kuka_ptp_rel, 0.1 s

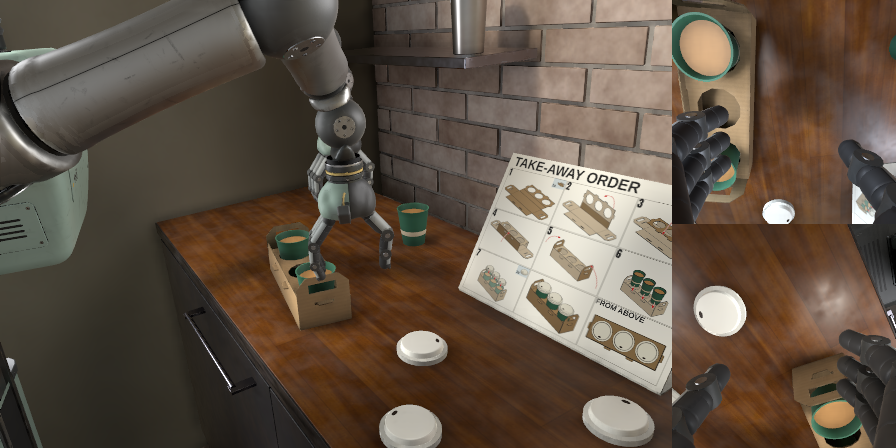R joints 112 18 -116 100 -69 17 8, 523 -78 1069, 0 -1 -100, -95 30 0, 89, tips 0 -55 145, 23 52 147, 0 52 147, -23 53 147. L joints 114 27 -120 84 -73 22 -35, 608 201 1101, 0 0 -100, 100 0 0, 90, tips 0 55 145, 23 -53 147, 0 -53 147, -23 -53 147. Torso joints 842. Base. Camera 270 -854 1452, 27 89 -36, 95 -32 -8

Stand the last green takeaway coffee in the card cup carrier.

R: PTP_REL {A1 -0.03, A2 -0.07, A3 -0.02, A4 -0.13, A5 0.00, A6 0.04, A7 -0.05}
R: GRIP(90.1)
L: PTP_REL {A1 -0.04, A2 -0.03, A3 -0.03, A4 -0.13, A5 0.02, A6 0.04, A7 -0.09}
SET_base({forward 2.6, left -1.1, turn_left -1.34})
